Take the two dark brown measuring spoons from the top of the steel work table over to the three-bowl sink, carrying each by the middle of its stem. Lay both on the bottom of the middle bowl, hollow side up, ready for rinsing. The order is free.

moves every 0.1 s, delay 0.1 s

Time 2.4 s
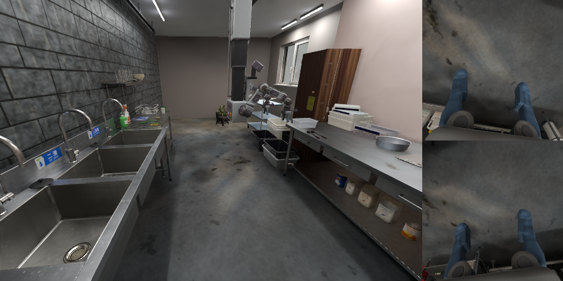C521 R680603650500600500512500401072e618525651 L656602731500600500512500401072e606525763

hold
B502499503
B506497512
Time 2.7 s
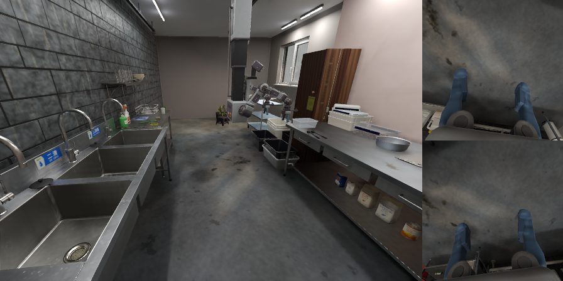C521 R680604650500600500512500401072e619525651 L656603731500600500512500401072e606525763

B512494525
B519491539
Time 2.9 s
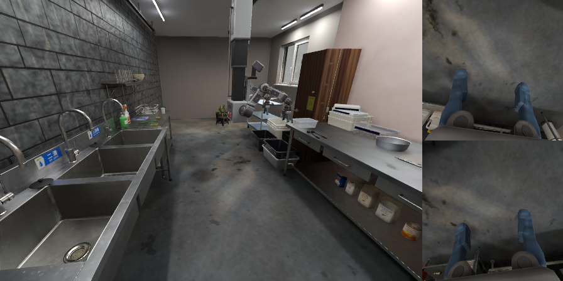C521 R683604653500600500515500401072e623525652 L657603733500600500515500401072e606525764

B526488550
B531486560
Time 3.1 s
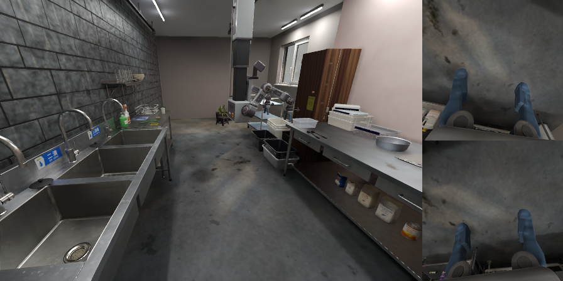C521 R689604657500600500520500402072e626525653 L659603736500600500520500402072e607525764

B535484568
B538485575
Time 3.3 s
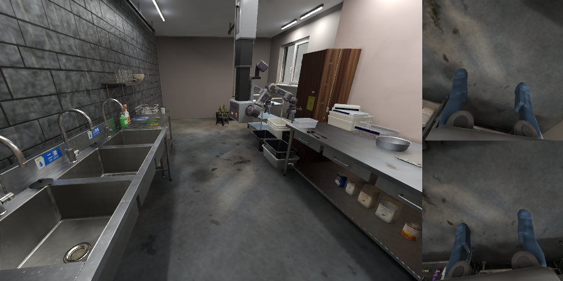C521 R700603666500600500528500404072e637525656 L663602742500600500528500404072e608525765

B541487579
B543488581
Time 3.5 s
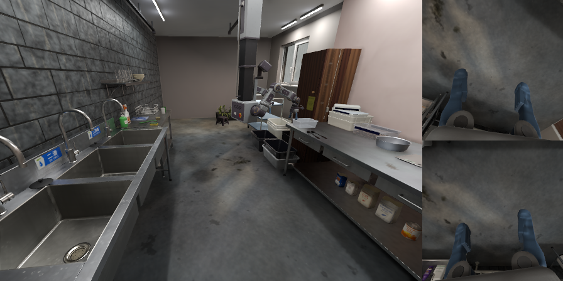C521 R715603682500600500541500409072e657525665 L668603752500600500541500409072e611525768

B543487581
B541485579
